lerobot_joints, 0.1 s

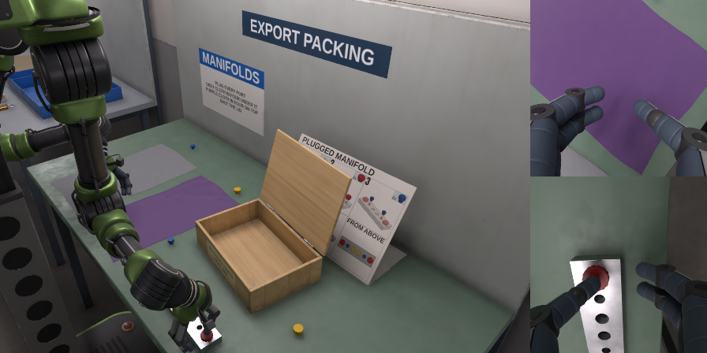R joints 95 -15 116 41 -102 93, 126 -500 47, 0 0 -100, -100 0 0, 36, tips 0 -27 145, 12 26 147, -12 26 147. L joints -24 -36 137 42 -105 56, 214 59 105, 24 -28 -93, -86 -50 -7, 30, tips 0 24 146, 12 -22 146, -12 -23 147. Torso joints 693. Base. Camera -162 -1053 871, 56 63 -54, 75 -66 1
{"right_j1.pos": 95.2, "right_j2.pos": -15.3, "right_j3.pos": 116.2, "right_j4.pos": 40.9, "right_j5.pos": -101.7, "right_j6.pos": 93.0, "right_grip.pos": 29, "right_thumb_x.pos": 0.0, "right_thumb_y.pos": -27.2, "right_thumb_z.pos": 145.4, "right_index_x.pos": 11.5, "right_index_y.pos": 26.0, "right_index_z.pos": 146.6, "right_middle_x.pos": -11.5, "right_middle_y.pos": 26.1, "right_middle_z.pos": 147.1, "left_j1.pos": -24.3, "left_j2.pos": -35.7, "left_j3.pos": 136.9, "left_j4.pos": 41.7, "left_j5.pos": -105.1, "left_j6.pos": 56.1, "left_grip.pos": 24, "left_thumb_x.pos": 0.0, "left_thumb_y.pos": 24.0, "left_thumb_z.pos": 145.7, "left_index_x.pos": 11.5, "left_index_y.pos": -22.5, "left_index_z.pos": 146.3, "left_middle_x.pos": -11.5, "left_middle_y.pos": -23.2, "left_middle_z.pos": 146.6, "t1.pos": 692.9, "forward.pos": 0.0, "left.pos": 0.0, "turn_left.pos": 0.0}

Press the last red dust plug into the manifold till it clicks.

{"right_j1.pos": 96.2, "right_j2.pos": -15.3, "right_j3.pos": 113.9, "right_j4.pos": 40.5, "right_j5.pos": -100.7, "right_j6.pos": 90.8, "right_grip.pos": 29, "right_thumb_x.pos": 0.0, "right_thumb_y.pos": -26.5, "right_thumb_z.pos": 145.6, "right_index_x.pos": 11.5, "right_index_y.pos": 26.1, "right_index_z.pos": 146.6, "right_middle_x.pos": -11.5, "right_middle_y.pos": 26.2, "right_middle_z.pos": 147.0, "left_j1.pos": -24.6, "left_j2.pos": -35.6, "left_j3.pos": 137.0, "left_j4.pos": 41.6, "left_j5.pos": -105.0, "left_j6.pos": 56.4, "left_grip.pos": 24, "left_thumb_x.pos": 0.0, "left_thumb_y.pos": 24.3, "left_thumb_z.pos": 145.8, "left_index_x.pos": 11.5, "left_index_y.pos": -22.6, "left_index_z.pos": 146.2, "left_middle_x.pos": -11.5, "left_middle_y.pos": -23.3, "left_middle_z.pos": 146.5, "t1.pos": 692.8, "forward.pos": 0.1, "left.pos": 0.0, "turn_left.pos": 0.0}
